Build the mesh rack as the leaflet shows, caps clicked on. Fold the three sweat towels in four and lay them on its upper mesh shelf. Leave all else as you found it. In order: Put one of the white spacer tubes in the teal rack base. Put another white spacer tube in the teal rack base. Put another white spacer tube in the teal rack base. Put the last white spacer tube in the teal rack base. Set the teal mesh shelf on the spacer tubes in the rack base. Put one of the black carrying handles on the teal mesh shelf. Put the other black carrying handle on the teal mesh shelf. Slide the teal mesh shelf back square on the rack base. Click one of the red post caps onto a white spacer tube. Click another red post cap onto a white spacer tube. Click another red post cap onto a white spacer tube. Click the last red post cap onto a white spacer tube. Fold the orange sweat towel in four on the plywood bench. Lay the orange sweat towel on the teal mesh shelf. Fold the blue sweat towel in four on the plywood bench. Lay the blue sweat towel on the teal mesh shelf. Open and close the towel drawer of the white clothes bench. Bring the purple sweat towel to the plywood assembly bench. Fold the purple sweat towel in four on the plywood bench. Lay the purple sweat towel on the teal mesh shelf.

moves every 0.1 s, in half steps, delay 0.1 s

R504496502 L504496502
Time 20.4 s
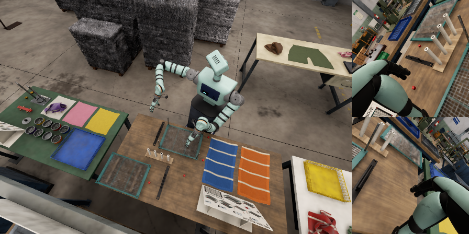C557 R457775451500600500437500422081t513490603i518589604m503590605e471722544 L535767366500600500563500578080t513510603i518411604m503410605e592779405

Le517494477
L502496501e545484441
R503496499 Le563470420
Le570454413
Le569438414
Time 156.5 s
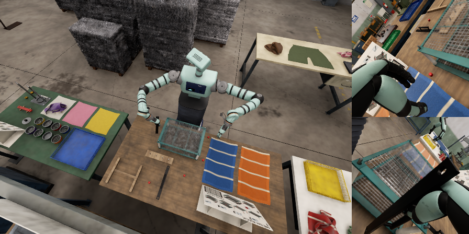C557 R464772404500600500595500470000t512540602i518540604m505541604e432743479 L596766381499600500553500585040t513487605i518434605m504435605e672721441

R473498497
R474498495
R475498492
R476498490m499493497
R479498489
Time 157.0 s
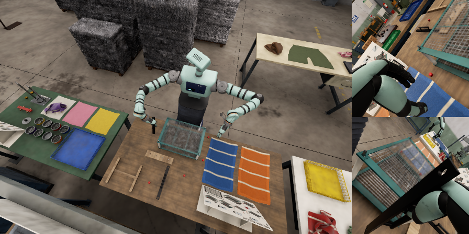C557 R456772402500600500595500470000t512540602i518540604m505541604e432743478 L596766381499600500553500585040t513487605i518434605m504435605e672721441

R478500486
R478500486i497485493
R479498489
R482498490i497485492
R486498492t504519491i497483491m502494497
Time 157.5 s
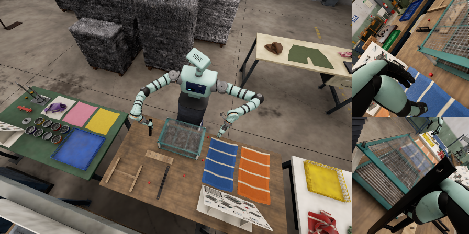C557 R450773398500600500595500470000t511539602i518540605m502539604e435742474 L596766381499600500553500585040t513487605i518434605m504435605e672721441

R489498495
R494498498i497485492
R498496499i497484491m501493496
hold
Rt504520490m501492496
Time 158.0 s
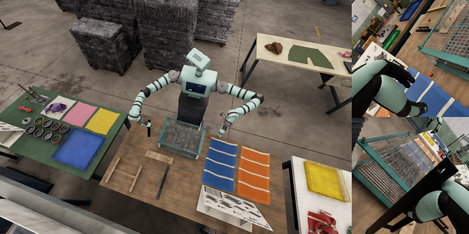C557 R448773396500600500595500470000t511540602i518539604m502540604e436741471 L596766381499600500553500585040t513487605i518434605m504435605e672721441

hold
B501499500
B509495500
B522488500
Ri497485492 B533482500
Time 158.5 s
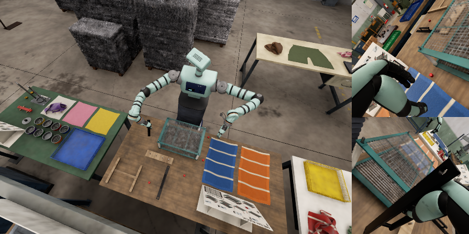C557 R447772395499600499595501470000t512539603i518539604m506540605e435741470 L595766380499600500553501585040t513487605i518434605m504435605e671721440

B538479500
B535481500
B525487500
Ri497483491
L520490519497500501500
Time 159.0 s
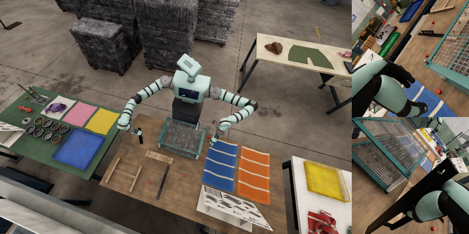C557 R430775378501600501595500470000t512539603i518540605m506539605e421741456 L578767363500600501553499585040t513487605i518434605m504435605e657721426

hold
hold
hold
hold
Rt502520489
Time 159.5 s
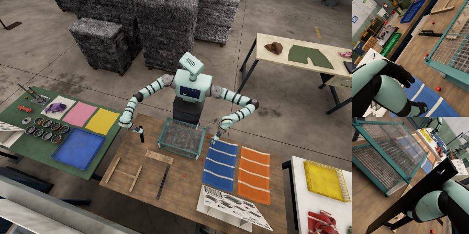C557 R433773381500600500595500470000t512539603i518540605m506539605e421741456 L581766366500600500553500585040t513487605i518434605m504435605e657721425

hold
hold
hold
R502504501
R500514500
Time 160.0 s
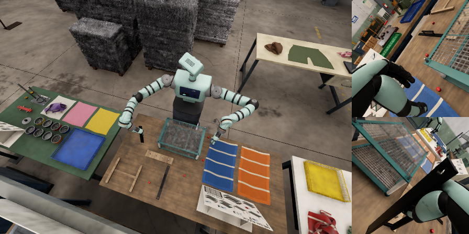C557 R433773381500600500595500470000t512539602i518540605m506539605e421741456 L581766366500600500553500585040t513487605i518434605m504435605e657721426

R498524499
R499530502
R502532505
R503530508
R504526517
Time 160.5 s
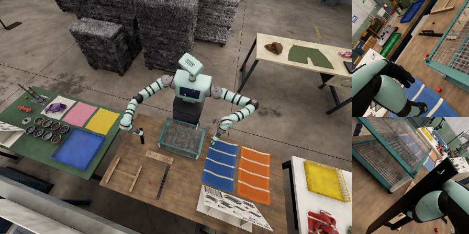C557 R433782381500600500595500470000t512539602i518540605m506539605e421745456 L581766366500600500553500585040t513487605i518434605m504435605e657721425

R505518528
R507510535
R507506540t501520489
R509506541
R509510539
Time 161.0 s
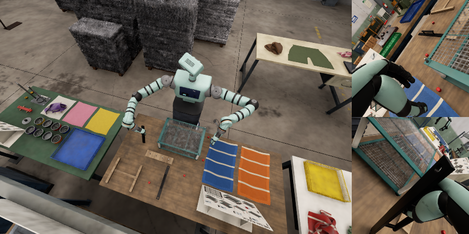C557 R434786389499600500595500470000t512539602i518539605m506539605e417749464 L581766366500600500553500585040t513487605i518434605m504435605e657721425

R509512539i497484492
R508512538
R508514536t501521489i498486492
R508516536i498487493
R508516536
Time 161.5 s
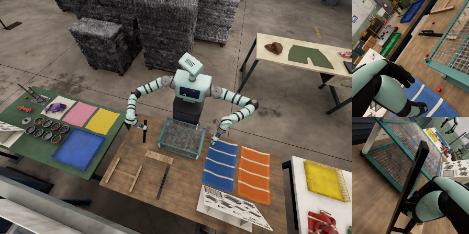C557 R437790399499600500595500470000t512539602i518537604m506539605e412751475 L581766366500600500553500585040t513487605i518434605m504435605e657721425

R509516534t504519491i498489494m498494496
R507518534t503516492
R508520532t503509497i499493497m499496498
R506520531t503507498i499494498
R506522531
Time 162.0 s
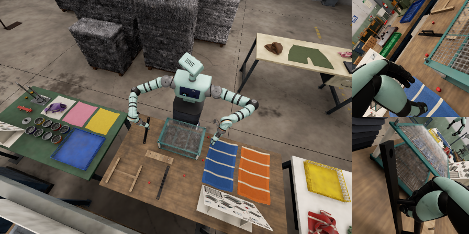C557 R439796408500600500595500470000t512540603i519538604m504540605e410753484 L581766366500600500553500585040t513487605i518434605m504435605e657721425

R507526529t502509496i498493497
R508526527t502513494i497492496m500495497
R506528527t503516493i497491496m500494497
R504530526t503518491i497491495m500493496
R505532524t503520490i496490495m500493496
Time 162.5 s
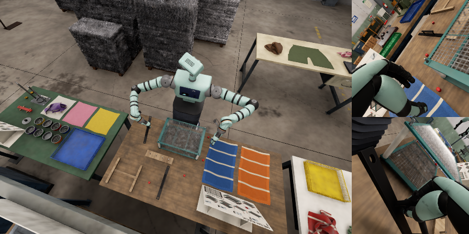C557 R440804415499600499595500470000t512539603i519537604m504539605e409756491 L581766366500600500553500585040t513487605i518434605m504435605e657721425

R506530522t504522488i497486492m500492495
R505526518
R504522515
R502514510i498488493
R501508507
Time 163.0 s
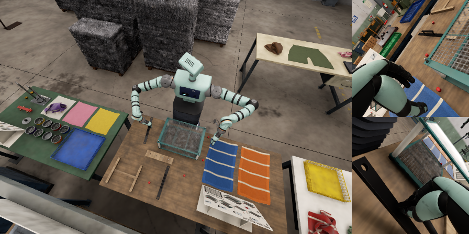C557 R442811420500600499595500470000t511540603i518536603m503538604e410759496 L581766366500600500553500585040t513487605i518434605m504435605e657721425

hold
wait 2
R501498503
R501500503
R500502504
R502506505
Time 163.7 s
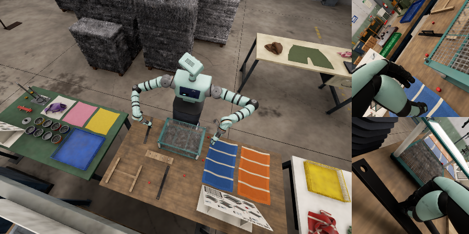C557 R442813421500600499595500470000t511540603i517537603m503538604e410759497 L581766366500600500553500585040t513487605i518434605m504435605e657721425

R502506505
R502506505
R504508506
R503508508
R501508507
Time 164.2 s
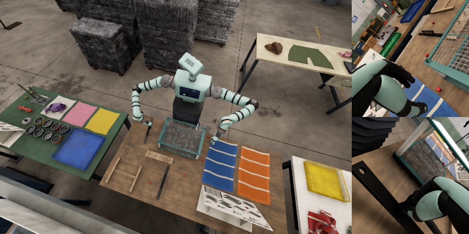C557 R442815422500600499595500470000t511540603i517537603m503538604e410760497 L581766366500600500553500585040t513487605i518434605m504435605e657721425

R502506505
R502506505
R501508507503500499500
R501508507
R502508505i498488494
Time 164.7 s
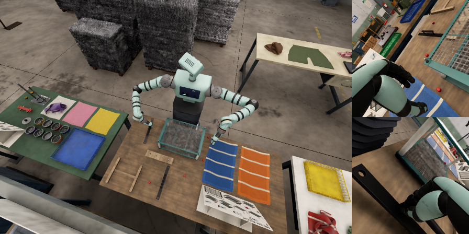C557 R442818423500600500595500470000t511540602i517537603m503538604e411762498 L581766366500600500553500585040t513487605i518434605m504435605e657721425

R502508505
R502508505
R501506503i498487493
R501508503
R501508503
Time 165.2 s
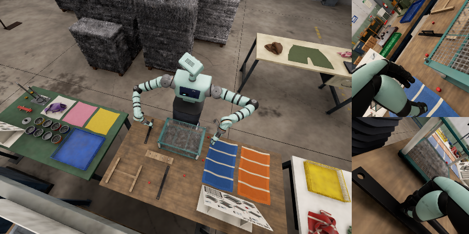C557 R443820424500600500595500470000t511540602i518538604m503539604e411763499 L581766366500600500553500585040t513487605i518434605m504435605e657721425

R501508503
R500508504
R500506504
R501504503
R501502503t504518491i498488494m501494497
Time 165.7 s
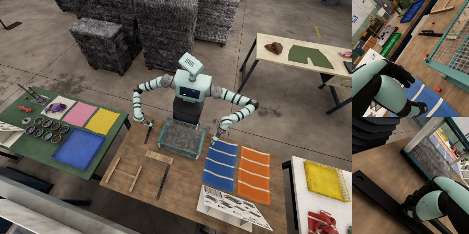C557 R443823424500600500595500470000t511540602i518538604m503538604e412765499 L581766366500600500553500585040t513487605i518434605m504435605e657721425

R501500503t503514493i499490495m501495498
hold
Rt503514494
hold
hold
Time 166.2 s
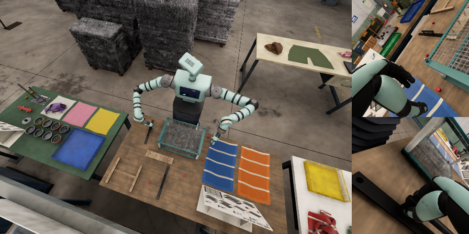C557 R443824424500600500595500470000t511539602i516538604m504539604e412765499 L581766366500600500553500585040t513487605i518434605m504435605e657721425

R501498503500500500500t502508497i500495498m500497499
Rt500500499i500499500m500499500
Rt500499500i500501500m500501500
Rt500498500i500501500m500502500
Rt500498500i500502499m500503500
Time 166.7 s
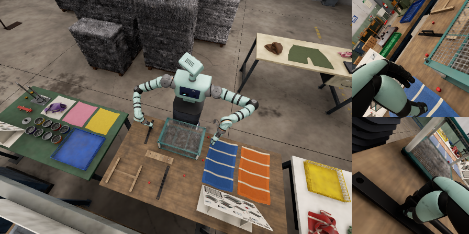C557 R443824424500600500595500470000t511538602i517540605m504539604e412765499 L581766366500600500553500585040t513487605i518434605m504435605e657721425

Rt500496500m500504500
Rt501487502i500512499m500509501
Rt501478503i500518501m500518502
Rt501474503i501521502m500522502
Rt501477501i501521502m499521501
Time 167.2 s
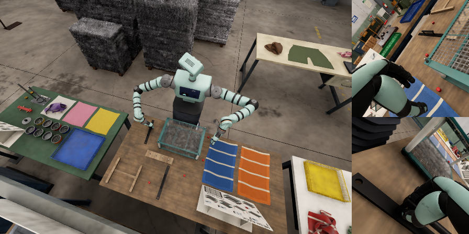C557 R443824424500600500595500470008t511529603i517550604m504549605e412765499 L581766366500600500553500585040t513487605i518434605m504435605e657721425

Rt501486500i501514500m499515500
hold
Rt500498500i500502499m500503499
hold
hold
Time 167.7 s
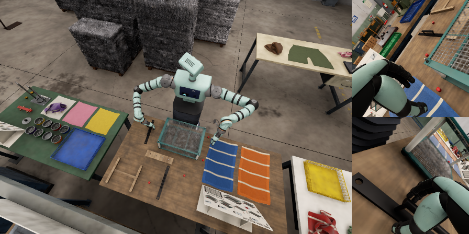C557 R443824424500600500595500470050t512508604i518570605m503571605e412765499 L581766366500600500553500585040t513487605i518434605m504435605e657721425

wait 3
R498498490500496500500
R494498478500492500500
R489496469499490502500
R489496465499488502500
R492496473500490500500
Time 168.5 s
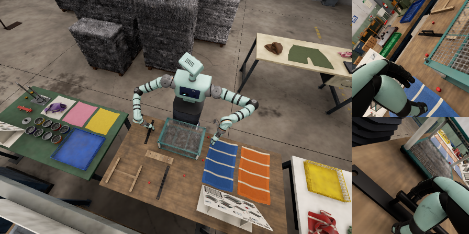C557 R441824420500600500597500475050t512508604i518570605m503571605e413766494 L581766366500600500553500585040t513487605i518434605m504435605e657721425

R495496482500494500500
hold
hold
hold
Rt500506500i500495500m500495500
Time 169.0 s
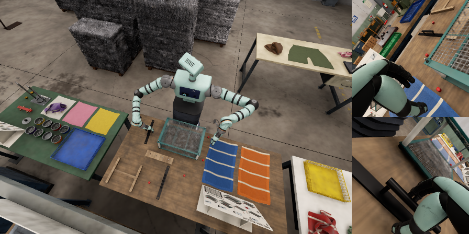C557 R440824415500600500598500480050t512508604i518570605m503571605e414767488 L581766366500600500553500585040t513487605i518434605m504435605e657721425

hold
Ri500495500m500495500
Rt500504500i500495500m500495500
Rt500504500i500495500m500495500
Rt500504500i500495500m500495500
